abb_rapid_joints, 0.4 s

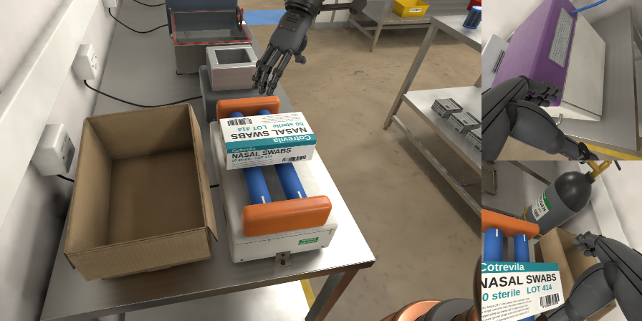R joints 97 26 -7 86 48 67 -130, 40 -652 327, 0 0 -100, 100 0 0, 81, tips 13 -31 89, 18 110 90, 3 111 91, -11 111 88. L joints -49 33 -14 122 -81 29 107, 427 -46 379, 0 0 -100, -100 0 0, 81, tips 13 10 103, 18 -89 104, 3 -89 105, -11 -90 102. Torso joints 363. Camera 509 -450 610, -60 -38 -71, -56 83 4
T_ROB_R: MoveAbsJ [97.2,26.5,-6.6,86.3,48.3,66.7,-129.6], vmax, fine, tool0;
T_ROB_R: g_MoveTo 80.6;
T_ROB_R: Set_thumb [13.2,-30.8,89.0];
T_ROB_R: Set_index [17.8,110.3,89.8];
T_ROB_R: Set_middle [3.2,110.5,91.0];
T_ROB_R: Set_ring [-10.7,111.0,88.0];
T_ROB_L: MoveAbsJ [-48.9,33.3,-13.9,121.8,-81.4,28.9,106.5], vmax, fine, tool0;
T_ROB_L: g_MoveTo 80.6;
T_ROB_L: Set_thumb [12.6,10.3,103.3];
T_ROB_L: Set_index [17.8,-89.0,104.3];
T_ROB_L: Set_middle [3.4,-89.5,105.3];
T_ROB_L: Set_ring [-10.6,-90.1,102.1];
Set_torso [363.0];

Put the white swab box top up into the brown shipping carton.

T_ROB_R: MoveAbsJ [97.2,26.0,-6.6,86.4,48.1,66.9,-129.3], vmax, fine, tool0;
T_ROB_R: Set_thumb [13.1,-31.0,88.8];
T_ROB_R: Set_index [17.7,110.2,89.9];
T_ROB_R: Set_middle [3.2,110.4,91.3];
T_ROB_R: Set_ring [-10.6,111.1,87.9];
T_ROB_L: MoveAbsJ [-47.8,28.0,-10.7,119.2,-70.6,33.5,93.6], vmax, fine, tool0;
Set_torso [321.7];
